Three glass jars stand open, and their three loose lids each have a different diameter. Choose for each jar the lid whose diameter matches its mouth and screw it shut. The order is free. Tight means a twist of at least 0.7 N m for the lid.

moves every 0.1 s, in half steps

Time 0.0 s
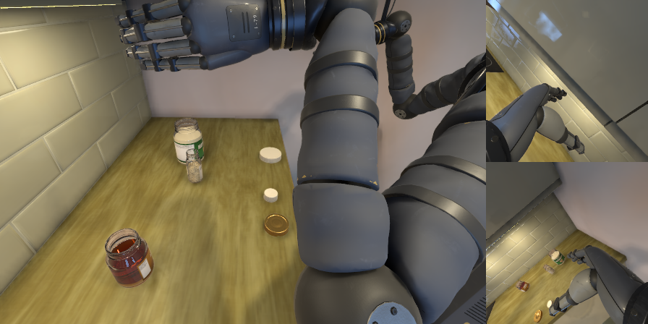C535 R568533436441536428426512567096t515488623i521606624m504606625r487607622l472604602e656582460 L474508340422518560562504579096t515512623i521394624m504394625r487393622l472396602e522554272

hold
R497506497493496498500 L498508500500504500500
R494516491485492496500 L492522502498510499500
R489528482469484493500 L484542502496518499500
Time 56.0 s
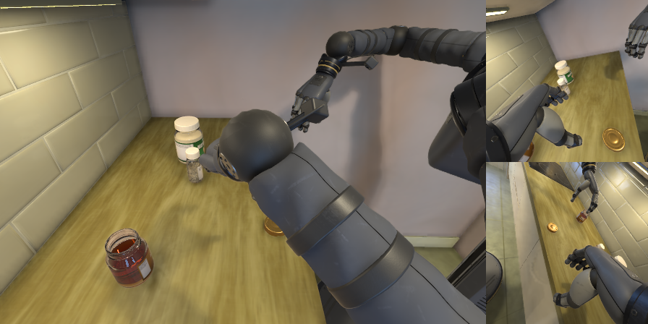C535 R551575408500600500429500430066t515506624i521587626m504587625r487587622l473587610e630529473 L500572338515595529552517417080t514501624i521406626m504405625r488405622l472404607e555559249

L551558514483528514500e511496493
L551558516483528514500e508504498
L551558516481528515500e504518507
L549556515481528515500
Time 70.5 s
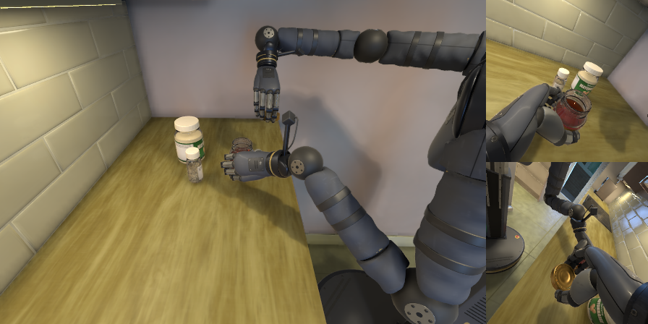C535 R522574422500600500499500400054t515513624i520582626m504581625r487575622l473577609e596529444 L499595390484552584598500519064t514492624i520413625m504413625r487414622l472416609e579608300

L559498584500512500500e479504526
L559498584500512500500e481506531
Rt500514498 L559498582502512500500e477504534
Ri500492499m501495499 L559500581502512500500e468502530
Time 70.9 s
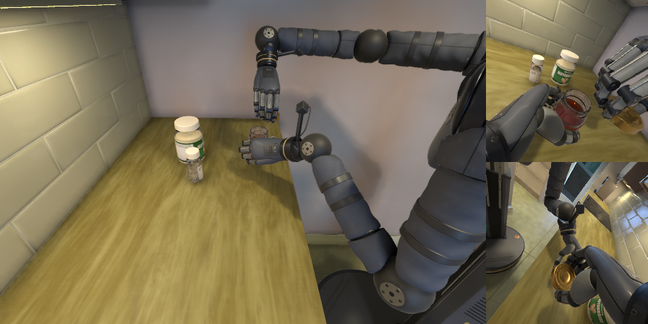C535 R522574422500600500499500400054t515513624i521582625m504581625r487575622l473577609e596529444 L512595408491552585599500511064t514492624i520413625m504413625r487414622l472416609e575609306

Rt500513498 L551508568500510500500e471500525
Rt500513499i500493500 L539516552500508500500e477498516
L524524533e487498505
Rt501513499 L512528516500502500500t502483499i500510500e498500499
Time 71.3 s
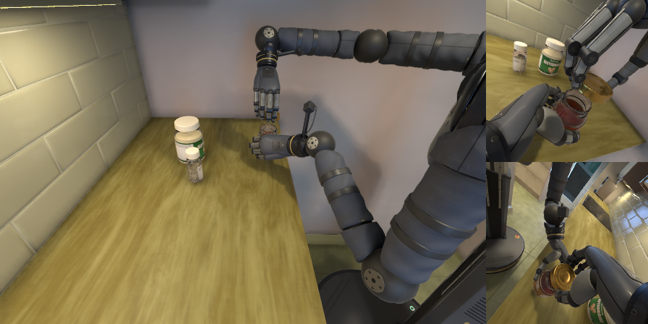C535 R522574422500600500499500400054t515513624i521582626m504581625r487575622l473577609e596529444 L521600421496552586600500505064t515492624i520413625m504413625r487414622l472416609e570609310

L505524505
Rt501515498i499491499 L502516500
Rm500494499 L501506498
L501502498t502482499m500505500
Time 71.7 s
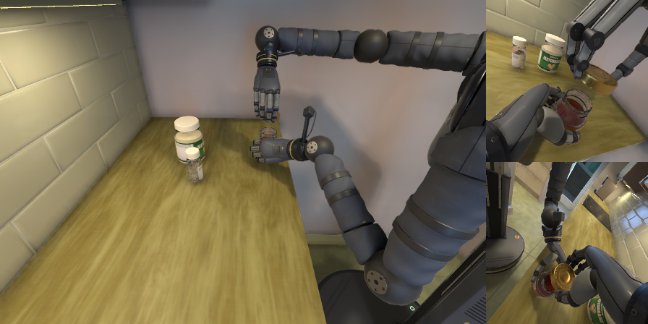C535 R522574422500600500499500400054t515513624i521582625m504581625r487575622l473577609e596529444 L522603421496551586600500505064t515492624i521413625m504413625r487414622l472416609e571609310

hold
Lt501482498
Rt501514498i500492499m500495499
hold
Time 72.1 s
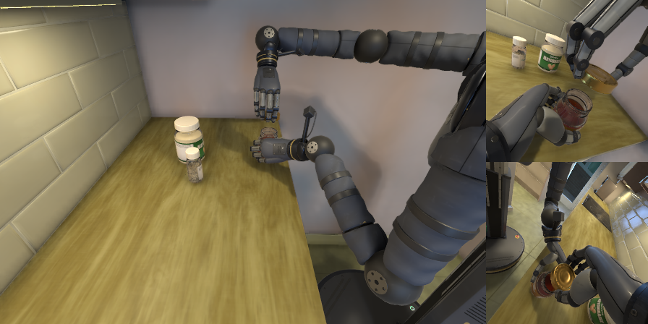C535 R522574422500600500499500400054t515513624i521582625m504581625r487575622l473577609e596529444 L522603421496552586600500505064t515492624i521413625m504413625r487414622l472416609e571609310

Rt501513499
R500506500502500501500 Lt500484499i500509500m500504499r501502500
R502518500504500507500 Lt499485499
R503530497505500513500i499493500 Lt499486499i500508500
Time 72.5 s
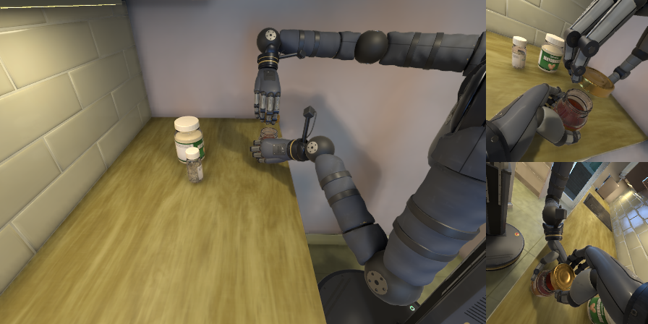C535 R522576421496600502499502400054t515513624i521582625m504581625r487575622l473577609e597530445 L522603421496552586600500505064t515492624i521414625m504413625r488414622l472416609e571609310

R508540498504500517500 Lm500503500
R508538498504500516500
R506532499503500512500
R501522498502500508500t500515498i500491499 Lt500485499
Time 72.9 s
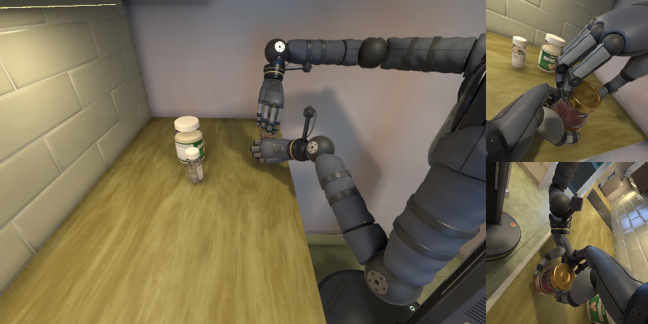C535 R523584421486599505499504400054t515513624i520582625m504581625r487575622l473577609e603535452 L522603421496552585600500505064t515493624i521414625m504413625r488414622l472416609e571609309

R500514498m501494499
R496506501
R492502502
R490500502499500496500
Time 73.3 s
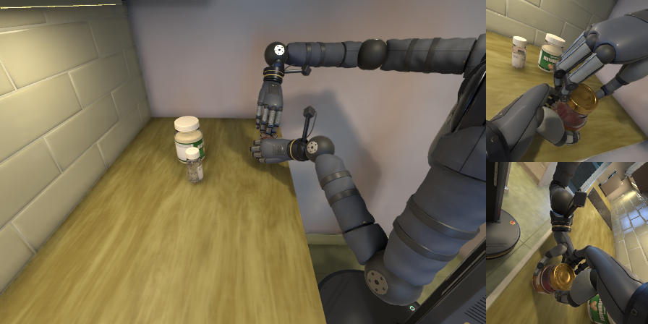C535 R522585421486599505499504400054t515513624i521582625m504581625r487575622l473577609e603536452 L522603421496552585600500505064t515492624i521414625m504413625r488414622l472416609e571609310

R492502502497500488500
R492502502496500483500t500513498i499492499m500495499
R492502502493500481500
R496502501494500485500i499492500
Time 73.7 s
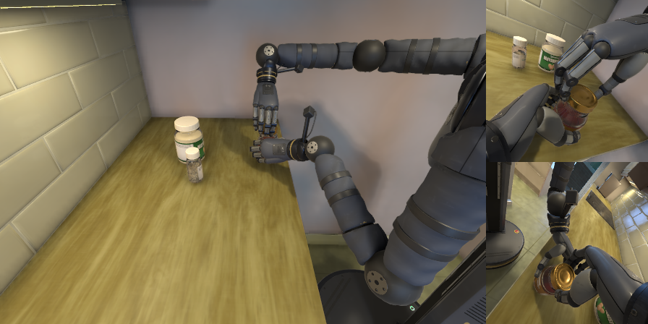C535 R521586422498600500499500400054t515513624i521582625m504581625r487575622l473577609e597536444 L522603421496552585600500505064t515492624i521413625m504413625r488414622l472416609e571609310

R500504500t500513499
R502506500
R502506501t500514498i500491499m500494499
Rt500515498
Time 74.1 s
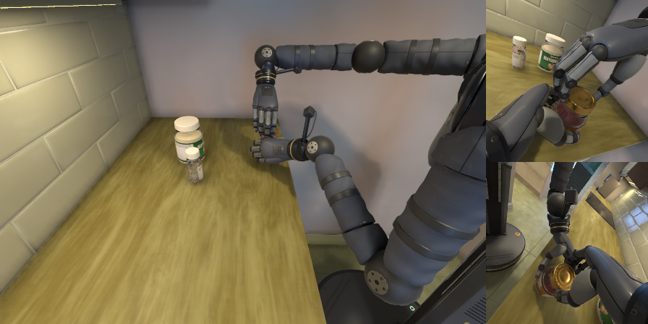C535 R521587422499600500499500400054t515513624i521582625m504581625r487575622l473577609e595536442 L522603421496552585600500505064t515492624i521413625m504413625r488414622l472416609e571609309

hold
hold
R500502500t500513499
R500506500
R500506500t500512499i499492500
